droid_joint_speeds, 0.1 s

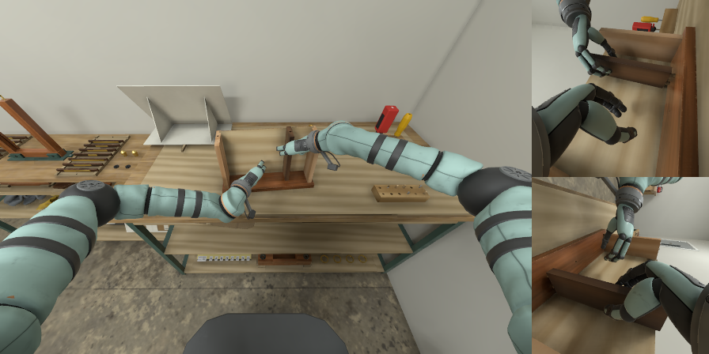R joints 72 50 -68 86 98 -33 -60, 624 -82 173, 71 10 -70, -12 99 2, 31, tips 13 18 104, 18 61 105, 3 61 105. L joints 70 37 -94 92 -17 -64 108, 598 31 100, 82 -1 -57, -44 62 -65, 30, tips 13 -18 104, 18 -60 106, 4 -60 106. Torso joints 290. Base. Head 0 42. Camera 119 0 579, 69 0 -73, 0 -100 0

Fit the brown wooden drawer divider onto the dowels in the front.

[-0.07, 0.32, -0.07, 0.64, -0.49, 0.05, 0.62, 0.62, 0.000, 0.000, 0.000, 0.000, 0.000, 0.000, 0.000, 0.000, 0.000, 0.00, 0.00, 0.00, 0.00, 0.00, 0.00, 0.00, 0.64, 0.000, 0.000, 0.000, 0.000, 0.000, 0.000, 0.000, 0.000, 0.000, 0.000, 0.000, 0.000, 0.00, 0.00, 0.00]
